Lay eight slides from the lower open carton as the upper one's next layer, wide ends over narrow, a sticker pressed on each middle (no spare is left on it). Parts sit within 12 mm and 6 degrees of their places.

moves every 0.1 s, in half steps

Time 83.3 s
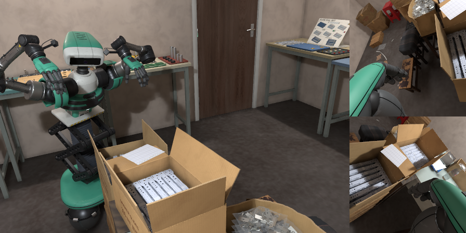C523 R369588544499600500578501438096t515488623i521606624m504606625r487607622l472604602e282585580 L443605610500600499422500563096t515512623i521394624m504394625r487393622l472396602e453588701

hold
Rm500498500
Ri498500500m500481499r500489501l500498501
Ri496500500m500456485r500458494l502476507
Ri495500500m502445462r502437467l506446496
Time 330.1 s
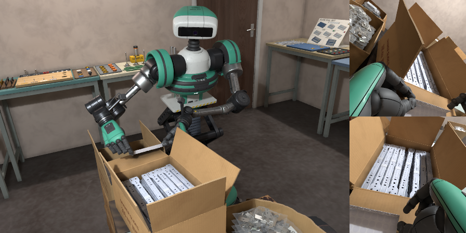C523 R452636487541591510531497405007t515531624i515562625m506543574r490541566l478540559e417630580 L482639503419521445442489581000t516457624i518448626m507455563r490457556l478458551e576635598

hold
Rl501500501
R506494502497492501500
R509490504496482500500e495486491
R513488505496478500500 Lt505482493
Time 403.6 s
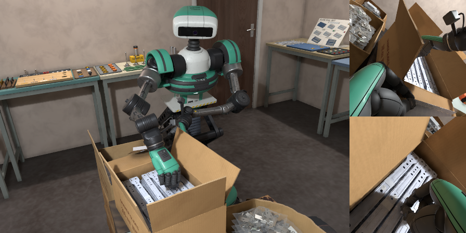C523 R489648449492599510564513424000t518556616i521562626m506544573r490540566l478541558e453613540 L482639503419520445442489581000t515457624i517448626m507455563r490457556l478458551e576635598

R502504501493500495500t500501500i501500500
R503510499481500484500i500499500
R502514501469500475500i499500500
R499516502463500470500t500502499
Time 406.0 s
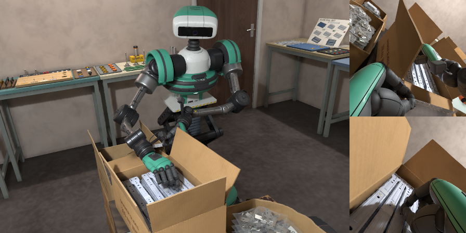C523 R491651448529589465557454432000t518555618i521564627m506544573r490540566l478541558e437632559 L482639504419520445442489581000t515457624i517448626m507455563r490457556l478458551e576635598

hold
hold
hold
hold
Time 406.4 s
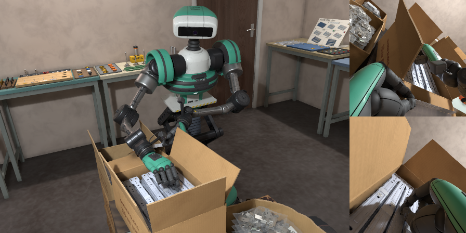C523 R491651448529589465557454432000t518555618i521564627m506544573r490540566l478541558e437632559 L482639504419520445442489581000t515457624i517448626m507455563r490457556l478458551e576635598

R502508501
hold
hold
hold
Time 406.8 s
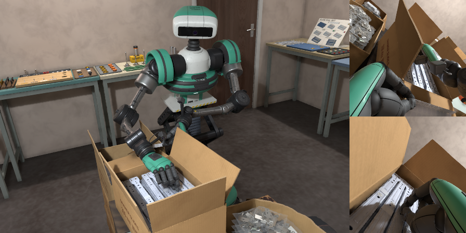C523 R491651448529589464557454432000t518555618i521565627m506544573r490540566l478541558e437632559 L482639504419520445442489581000t515457624i517448626m507455563r490457556l478458551e576635598

R503510499t501499501
hold
R500512500502500501500t501498501
Rt500498501
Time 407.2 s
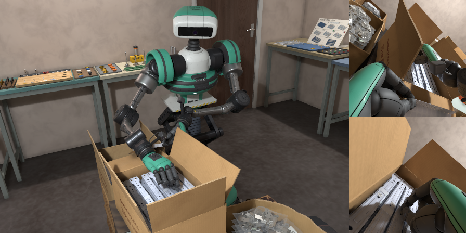C523 R491651448529589464557454432000t518555618i521565627m506544573r490540566l478541558e437632559 L482639504419520445442489581000t515457624i517448626m507455563r490457556l478458551e576635598

Rt500497502
R503510499t500496502i500499500
Rt499496502i500501500
Ri499501500
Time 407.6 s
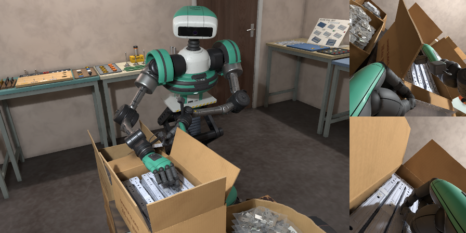C523 R491651448529589464557454432000t518555618i521565627m506544573r490540566l478541558e437632559 L482639504419520445442489581000t515457624i517448626m507455563r490457556l478458551e576635598

Rt499496502
Ri499502500
hold
hold
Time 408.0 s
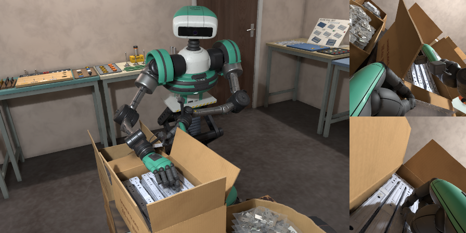C523 R491651448529589464557454432000t518555618i520567627m506544573r490540566l478541558e437632559 L482639504419520445442489581000t515457624i517448626m507455563r490457556l478458551e576635598

Ri501502500
Ri501503501
Rt500495502
Ri501503501
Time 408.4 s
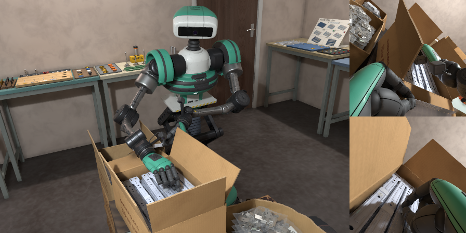C523 R491651448529589465557454432000t518556618i521570628m506544573r490540566l478541558e437632559 L482639504419520445442489581000t515457624i517448626m507455563r490457556l478458551e576635598

hold
Rt501496502i500501500
Ri499501500
Ri499501500
R503502499i499501500
R503498499i500501500
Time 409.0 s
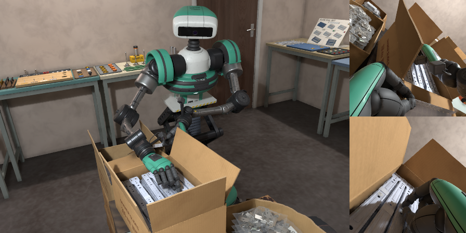C523 R491651448529589465557454432000t519555617i521572628m506544573r490540566l478541558e437632559 L482639504419520445442489581000t515457624i517448626m507455563r490457556l478458551e576635598

R503500499i500501500
R503504499t499497501
R502508501t498498501i500501500
R500512500
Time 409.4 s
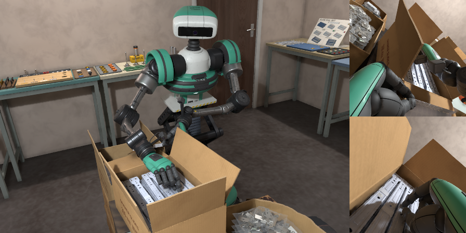C523 R492651448529589465557455432000t519555617i521573628m506544573r490540566l478541558e437632558 L482639504419520445442489581000t515457624i517448626m507455563r490457556l478458551e576635598

hold
R501510498t499498501i501501500
Ri501501500
hold
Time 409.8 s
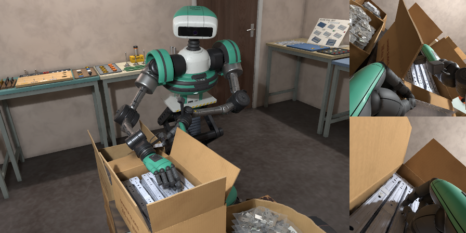C523 R492652448529589465557454432000t518557616i522574628m506544573r490540566l478541558e437632559 L482639504419520445442489581000t515457624i517448626m507455563r490457556l478458551e576635598

hold
R500510500t500496502i500501500
R500512500t500497502
Ri499501500
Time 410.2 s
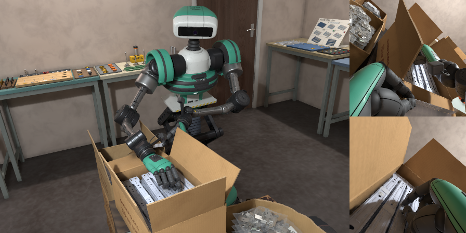C523 R491652448529589464557454432000t519558616i522575628m506544573r490540566l478541558e437632559 L482639504419520445442489581000t515457624i517448626m507455563r490457556l478458551e576635598

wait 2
R503514499
hold
R501516498
hold
Ri501501500 Lt502475488
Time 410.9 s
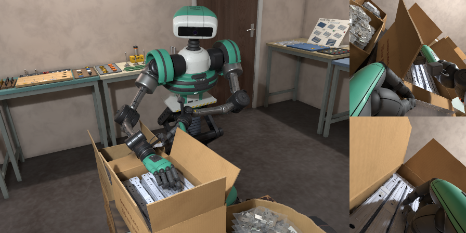C523 R491652448530589464557453432000t519559615i521576628m506544573r490540566l478541558e437632559 L482639504419520445442489581000t515457624i517448626m507455563r490457556l478458551e576635598

hold
R503512499t500497502i501501500
R503496497i501501500
R503480497505500504500t501497502
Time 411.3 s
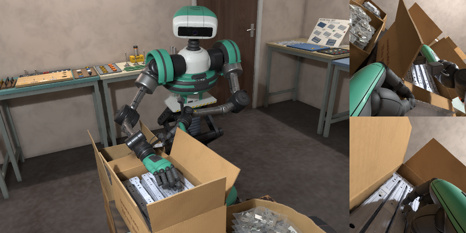C523 R491652448529589465557454432000t519558616i522577628m506544573r490540566l478541558e437632559 L482639504419520445442489581000t515457624i517448626m507455563r490457556l478458551e576635598

R499464497513500510500i500501500
R493456497521500517500t500499501i499501500
R490462498522500520500t499499500i499501500
R494478500514500512500t499500500i499501500
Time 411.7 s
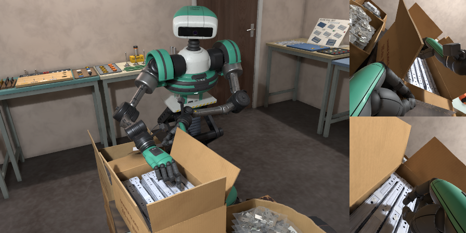C523 R490645447520595476561469427000t519556617i522578628m506544573r490540566l478541558e438625552 L482639503419520445442489581000t515457624i517448626m507455563r490457556l478458551e576635598

R497492501i499501500
hold
Ri500501500
Ri500501500
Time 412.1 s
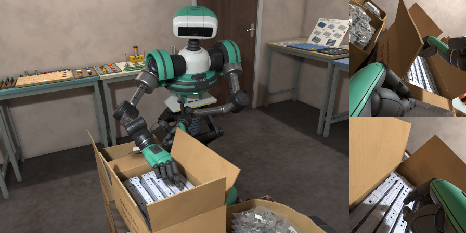C523 R490644448518596478561472426000t519556617i521579628m506544573r490540566l478541558e439624552 L482639503419521445442489581000t515457624i517448626m507455563r490457556l478458551e576635598

R498492499505500504500
R496486500508500507500i500501500
Ri500501500
Ri500501500
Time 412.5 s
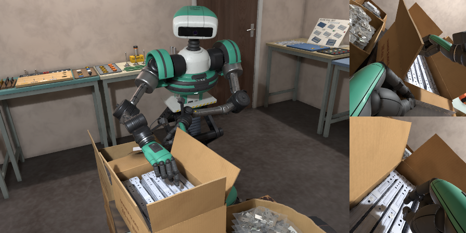C523 R489642448515597482562476425000t519556617i521580628m506544573r490540566l478541558e439622550 L482639503419521445442489581000t515457624i517448626m507455563r490457556l478458551e576635598

Ri500501500
Ri500501500
Rt499496502i500501500
Ri500501500
Ri500501500
Rt499498502i500501500
Rt499498501i500501500
Ri500501500
Ri500501500
Ri500501500
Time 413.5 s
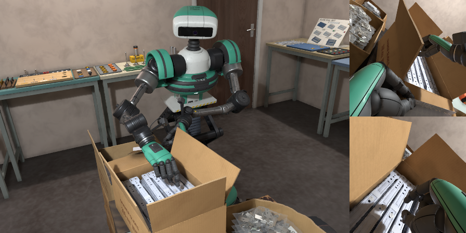C523 R489643448515597482562476425000t517551620i521584628m506544573r490540566l478541558e439622550 L482639503419521445442489581000t515457624i517448626m507455563r490457556l478458551e576635598

Ri500501500
Ri500501500
Ri500501500
Ri500501500
Ri500501500
R500500500i500502499
R504514500492498493500
R511530500484498487500i500502499
R513538499479500483500i500502499
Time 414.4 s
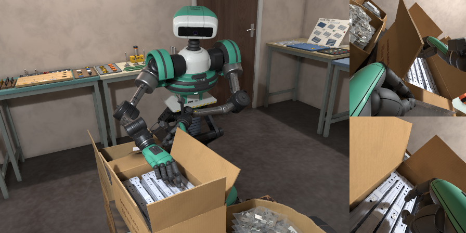C523 R490645447520595477562470427000t517551620i521586627m506544573r490540566l478541558e439625552 L482639503419521445442489581000t515457624i517448626m507455563r490457556l478458551e576635598

R512536498479502483500i500502499
R507526499487502488500i500502499
R504516501i500501499
R502510501i500499500
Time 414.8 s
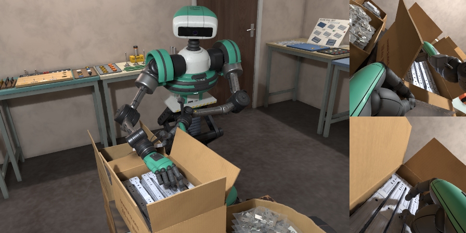C523 R492650447527591467558458430000t517552619i521588626m506544573r490540566l478541558e438630557 L482639503419521445442489581000t515457624i517448626m507455563r490457556l478458551e576635598

R500512500t501498501i500498500
Rt501496502
R500510500t501494503
Rt501491504
R502510501t501489505
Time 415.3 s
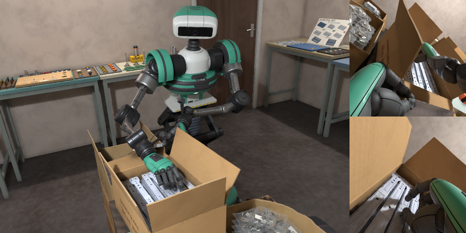C523 R492651447528590467557457431000t518554618i521586626m506544573r490540566l478541558e438631557 L482639504419520445442489581000t515457624i517448626m507455563r490457556l478458551e576635598

Rt500488505
hold
R502508501503498503500
R503490499508498507500
R504470500516498513500
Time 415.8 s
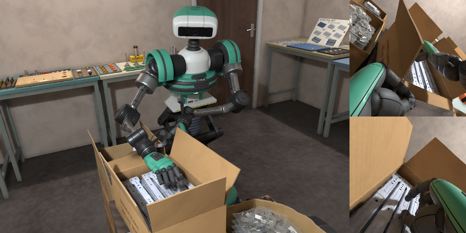C523 R492649447525592470559461430002t518548621i521586626m506544573r490540566l478541558e439630556 L482639503419521445442489581000t515457624i517448626m507455563r490457556l478458551e576635598

R503456499523500518500t499491504
R503454499524500520500t499500500
R500470500517500516500t499506498
Rt500508497
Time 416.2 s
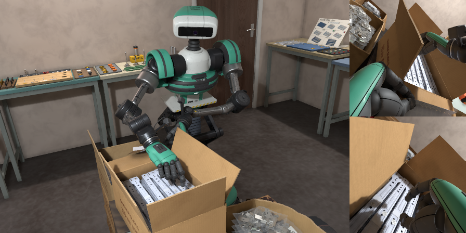C523 R492643447514598484563479425003t517546622i521586626m506544573r490540566l478541558e442622548 L483639503419520445442489581000t515457624i517448626m507455563r490457556l478458551e576635598

hold
hold
hold
R481484520503504499500t498486503i495499499m500500501l501498502
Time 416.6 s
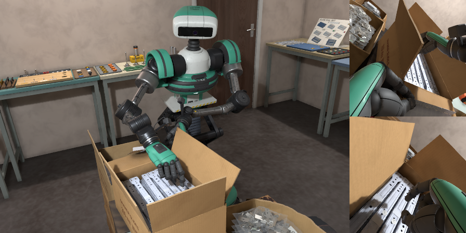C523 R492643447514598484563479425000t518550620i521586626m506544573r490540566l478541558e442621548 L482639503419521445442489581000t515457624i517448626m507455563r490457556l478458551e576635598

R459470544506506496500t497481504i494492500
R439458562509508495500i495488500l500499501
R430454573513510494500i498488500
R431454580516510493500i500488500
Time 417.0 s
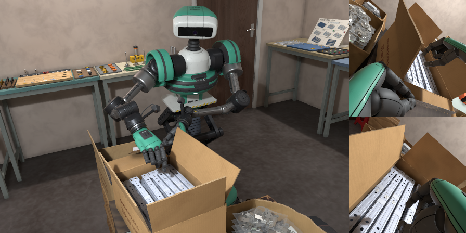C523 R479634461516598489556482419012t515532624i515574625m506544574r490540566l479539560e429620556 L482639503419521445442489581000t515457624i517448626m507455563r490457556l478458551e576635598

R439460583518510492500i500488500
R446466586519512490500t501504499i501497499m500500499r500501500
R452468588521512491500t501499500i500498500m499500500
R453472589522512489500i500499500m499500500
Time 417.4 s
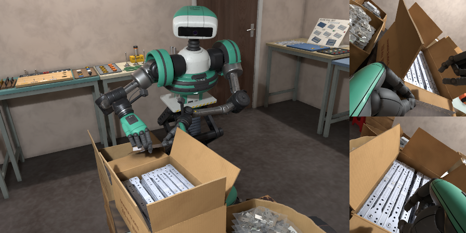C523 R470628477522598498549488414007t515533624i516567625m506544574r490540566l478539560e416617569 L482639503419521445442489581000t515457624i517448626m507455563r490457556l478458551e576635598

R454476587520512489500t500502499i500493499m500500499l500500499
R460492572517510490500t500499501i500498500m501500500l501500500
R469504555514508493500t500501500i500499500
R484508530t500504499i500496499m500500499r500500499l500500499
